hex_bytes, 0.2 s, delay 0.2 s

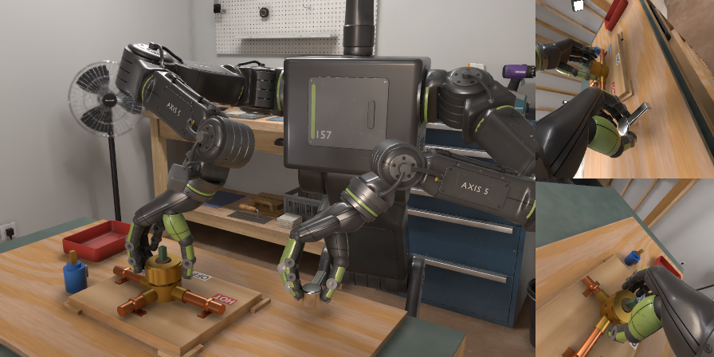R -162 327 700, 1 100 0, -94 1 34, 67, tips 15 6 124, 21 88 126, 4 87 125, -13 88 121, -27 89 109. L 65 353 669, -10 94 -32, 95 0 -31, 25, tips 16 -28 124, 21 -68 125, 4 -67 126, -12 -63 122, -28 -65 109. Base. Camera 405, 0 26 97, 100 1 0

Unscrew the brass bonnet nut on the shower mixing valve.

8008027F97FC8019804E08008008008008008008008008008008008008008008007FF805801800800800E63800800800800800800800800800800800800800800800800800800
